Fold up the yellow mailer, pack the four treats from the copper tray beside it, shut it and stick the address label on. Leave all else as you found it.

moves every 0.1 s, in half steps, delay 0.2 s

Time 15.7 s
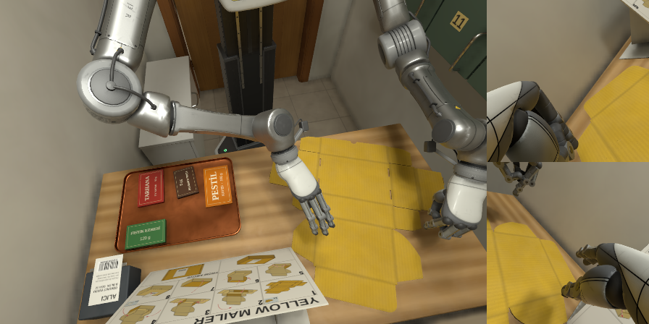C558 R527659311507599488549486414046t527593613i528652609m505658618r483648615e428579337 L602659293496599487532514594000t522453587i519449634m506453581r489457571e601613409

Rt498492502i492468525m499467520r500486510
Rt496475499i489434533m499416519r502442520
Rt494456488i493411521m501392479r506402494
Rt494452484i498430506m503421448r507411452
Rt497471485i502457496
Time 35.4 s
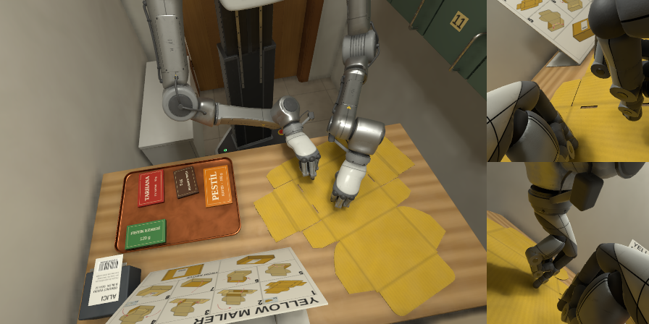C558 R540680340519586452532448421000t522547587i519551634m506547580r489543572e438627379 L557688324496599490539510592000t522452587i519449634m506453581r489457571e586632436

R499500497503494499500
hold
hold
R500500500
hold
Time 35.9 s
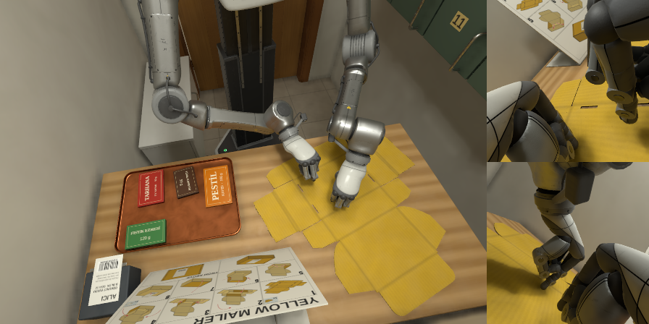C558 R541680340523586455539450423000t522547587i519551634m506547580r489543572e435625377 L557688324496599490539510592000t522452587i519449634m506453581r489457571e586632436

hold
hold
R500502500 Li498488503
R501502498
hold
Li498487503
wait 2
R489476506503516499500e500504506 Li498486504
R475452514508530497500
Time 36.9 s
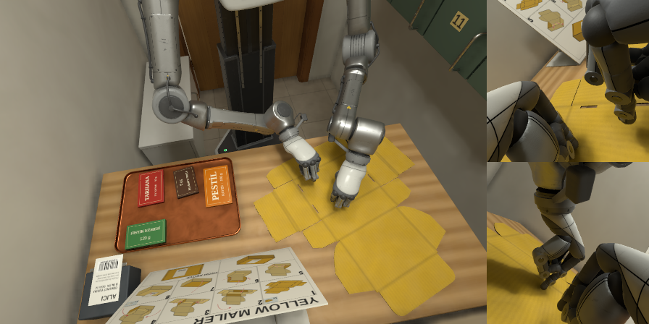C558 R541680340523586455539450423000t522547587i519551634m506547580r489543572e435626377 L557688324496599490539510592000t522452587i519450634m506453581r489457571e586632436

R471444518509536495500
R472450521509538495500 Li498488503
R473460524507538494500 Li498488503
R475470529507540494500e526524547 Li498487504
R476480533504540495500
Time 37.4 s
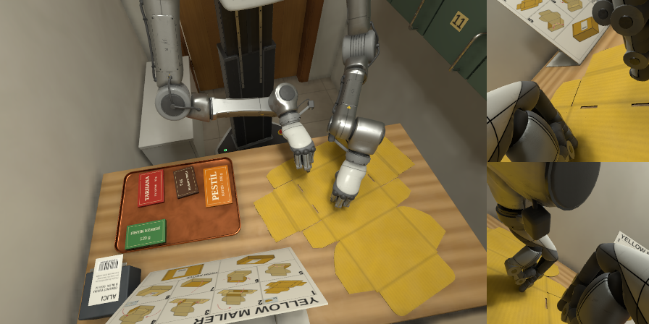C558 R534668345514589456512455412000t522547587i519551634m506547580r489543572e436630386 L557688324496599490539510592000t522452587i519448634m506453581r489457571e586632436

R478486538502540494500 Li498488503
R479492541502538494500
R481498542502538494500 Li498486503
R482502544503540493500
R482502544503540493500 Li498485504
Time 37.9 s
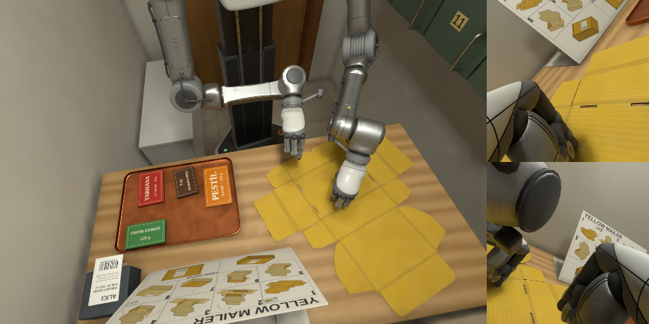C558 R528665354505590456479458412000t522547587i519551634m506547580r489543572e444636401 L557688324496599490539510592000t522452587i519449634m506453581r489457571e586632436

R482504544502538494500e539514583
R481508542502538494500e540512597
R481516542501540492500e541508599
R482530538501536492500e540502588
R488562523502526496500e527498546
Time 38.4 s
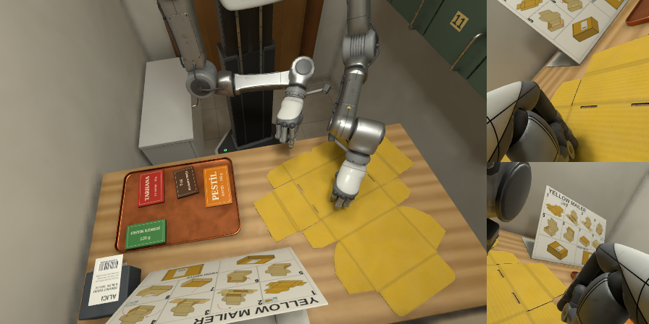C558 R523667366497591458447463424000t522547587i519551634m506547580r489543572e454640423 L557688324496599490539510592000t522452587i519449634m506453581r489457571e586632436

R497590507501514498500e515498500
R500588496500506500500e509498482 Li498487503
R501568492e509500489
R500548494503500499500e506500490
R501532498e501500487
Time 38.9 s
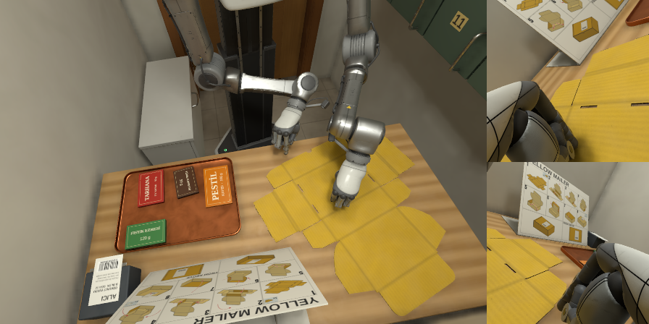C558 R522686368492591459437464432000t522547587i519551634m506547580r489543572e459639426 L557688324496599490539510592000t522452587i519449634m506453581r489457571e586632436

R499516497
hold
Ri499501500 Li498486503
hold
hold
R500500494i499502501 Li498485503
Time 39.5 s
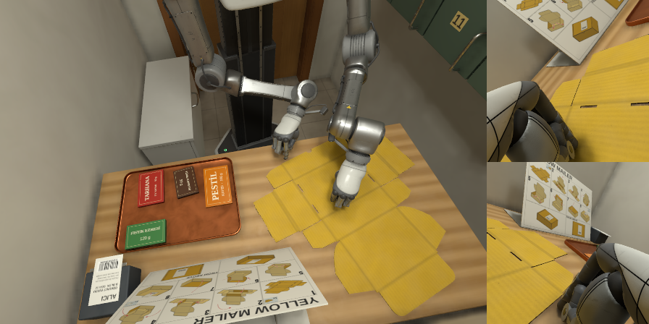C558 R522690368493591459437465431000t522547587i519551634m506547580r489543572e459639424 L557688325496599490539510592000t522452587i519449634m506453581r489457571e586632436

R505498487e504498480
R508498482e508498475 Li498484504
R508500482
R505498487 Li498486503
R506496492 Li498488502
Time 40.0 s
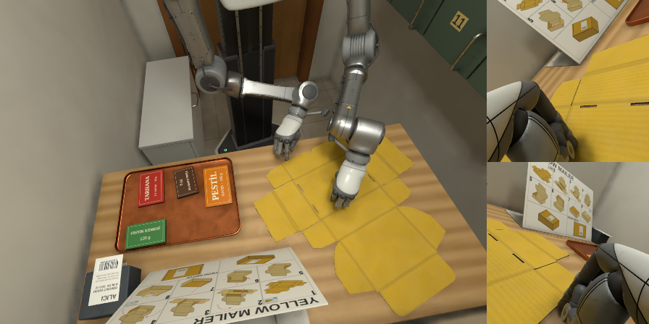C558 R523689366493591460437464431000t522547587i519552634m506547580r489543572e460639421 L557688324496599490539511592000t522452587i518446635m506453581r489457571e586632436

R506488492 Li499493502
R506478492498498499500i499500500 Li499493502
R505472489497490501500i500499500
R505470489498480504500i500501500 Li499494501
R506468485497474507500 Li499496501
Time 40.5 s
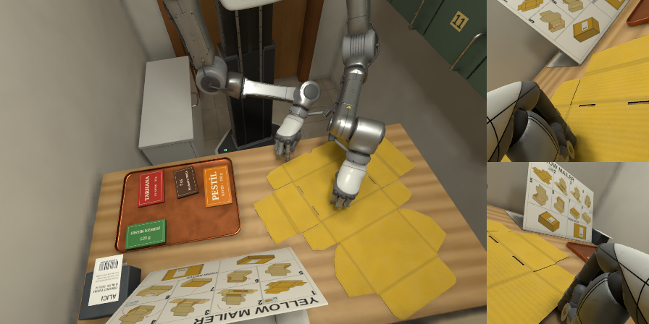C558 R524687365493591460437464431000t522547587i519551634m506547580r489543572e459639420 L557688324496599490539511592000t522452587i518442636m506453581r489457571e586632436

R504468484497474512500 Li500498500
R505470483494472515500 Li499496501
R507472483493470517500e475496455 Li499496501
R508474480491468516500i500499500 Li500497501
R511478472490468513500 Li500499500
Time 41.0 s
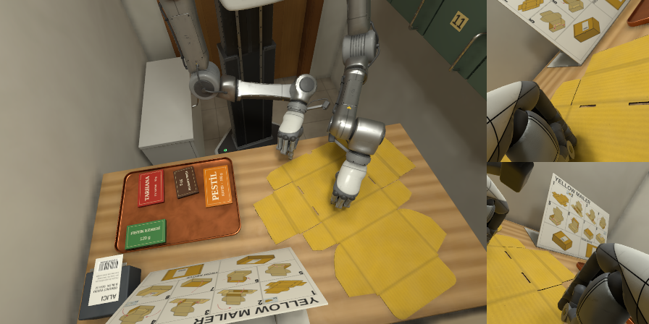C558 R525679361493589455459457420000t522547587i519552634m506547580r489543572e453639412 L557688324496599490539511592000t522452587i518444636m506453581r489457571e586632436

R519488458491468511500 Li500500499
R528498447491466511500 Li500502499
R533504446494466510500 Li501503499
R532504455494466508500e488482439 Li501505499
R529508462498466504500e481480440 Li501506498
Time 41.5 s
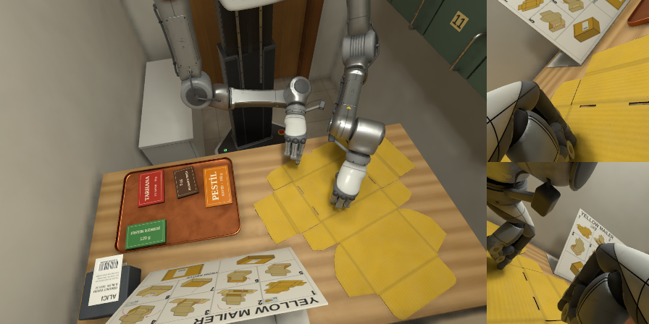C558 R531675350497585447490447416000t522547587i519551634m506547580r489543572e448636398 L557688324496599489539511592000t522452587i518444635m506453581r489457571e586632436

R525512465500466500500 Li501508498
R523516471503466499500 Li502509497
R517516475504466500500 Li502510496
R513514484506466500500 Li502510496
R508508490506466500500 Li502511496
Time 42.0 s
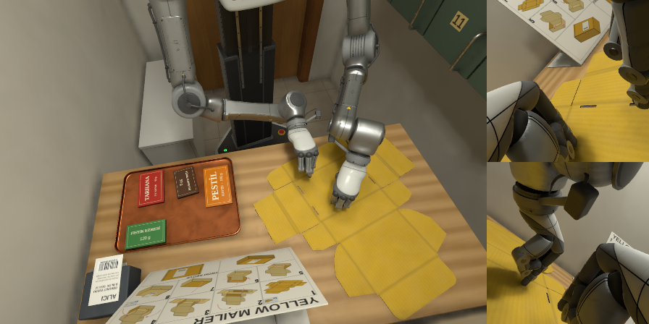C558 R539678341510584447517446418000t522547587i519551634m506547580r489543572e443631385 L557688323496599489539511592000t522452587i518446635m506453581r489457571e586632436

R502506494504470500500e466472456 Li502509496
R500504496504474500500 Li501507497
R500502496504484500500 Li501509496
R501502498 Li501507497
Li502508496
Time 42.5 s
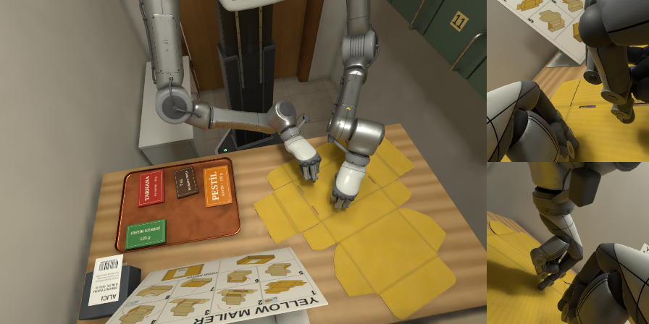C558 R541680339522586454539449423000t522547587i519551634m506547580r489543572e436625376 L556688324496599490539511592000t522452587i519452633m506453581r489457571e585632436

hold
Li501507497
Li500502500
R498494504500502500500 Li500501500
R488476508503516497500 Li501502499
